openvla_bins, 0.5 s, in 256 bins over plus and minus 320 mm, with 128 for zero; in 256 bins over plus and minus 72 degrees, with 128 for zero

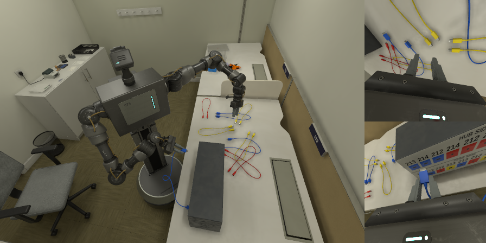R -2 190 1122, 82 44 36, -18 81 -56, 20. L 427 -54 1376, 0 90 44, 77 -28 58, 32. Base. Camera 1127, -9 -70 -71

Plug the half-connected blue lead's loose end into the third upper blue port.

135 134 134 118 123 132 0 140 128 139 144 72 108 74 128 128 128
